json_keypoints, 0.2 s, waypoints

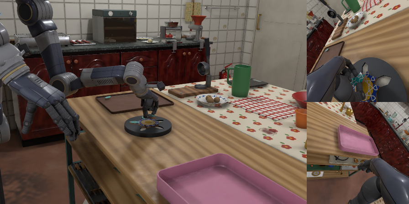R 352 -346 211, 0 0 -100, 100 0 0, 96, tips 15 -12 123, 21 106 124, 4 106 125, -13 107 122, -28 104 102. L 536 211 41, -1 1 -100, -40 -92 0, 8, tips 18 -30 107, 18 -62 108, 7 -44 64, -10 -42 58, -21 -41 52. Base. Camera 635 -970 497, -7 95 -31, 100 8 2
{"right": {"points": [352.7, -345.9, 330.7, 294.5, -345.7, 210.8, 410.5, -345.8, 210.5], "thumb": [14.9, -12.0, 123.1], "index": [21.1, 105.6, 124.2], "middle": [3.9, 106.3, 125.3], "ring": [-12.5, 106.7, 121.6], "little": [-28.2, 104.3, 102.2]}, "left": {"points": [536.4, 209.5, 161.5, 530.0, 197.6, 41.4, 541.2, 223.4, 41.6], "thumb": [17.9, -30.1, 106.6], "index": [17.8, -62.4, 107.9], "middle": [6.6, -44.1, 64.4], "ring": [-9.6, -41.6, 57.5], "little": [-21.3, -41.2, 52.2]}, "base": [0.0, 0.0, 0.000]}

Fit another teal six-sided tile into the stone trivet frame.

{"right": {"points": [352.3, -345.2, 330.9, 294.2, -345.1, 211.0, 410.2, -345.2, 210.8]}, "left": {"points": [559.4, 187.0, 162.2, 554.7, 178.7, 42.2, 564.2, 196.3, 42.3], "thumb": [17.9, -32.2, 105.1], "index": [18.6, -57.7, 106.0], "middle": [6.6, -44.1, 64.3], "ring": [-9.8, -40.5, 58.6], "little": [-21.0, -40.6, 52.7]}, "base": [0.4, -0.3, -0.001]}
